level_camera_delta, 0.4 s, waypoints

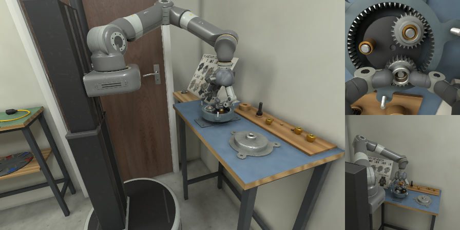R 220 306 777, -2 100 5, -43 -6 90, 21, tips 0 -25 158, 30 108 170, 0 19 160, -30 95 176. Camera 372, -3 41 91, 100 7 0

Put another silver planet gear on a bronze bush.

R500509500500500500485t500517491i500500499m500474485r500500500
